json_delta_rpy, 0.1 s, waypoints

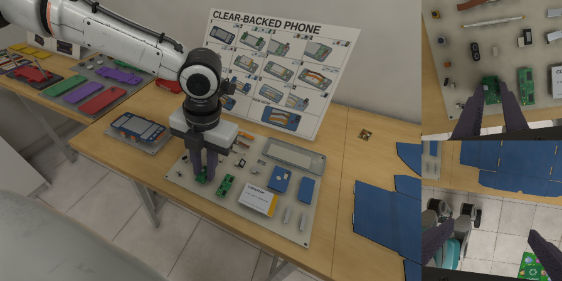R 279 -304 1199, 0 0 -100, 0 -100 0, 128. L 392 189 873, 0 0 -100, 0 -100 0, 26. Base. Head 28 46. Camera 141 38 1286, 61 33 -72, 47 -88 0

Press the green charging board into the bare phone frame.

{"right": {"position": {"x": -0.3, "y": -0.3, "z": 0.4}}, "left": {"position": {"x": 0.6, "y": 3.6, "z": 27.4}, "rotation": {"roll": -0.2, "pitch": -0.1, "yaw": 0.0}, "grip": 0.19}, "head": {"pan": -0.6, "tilt": -0.3}}
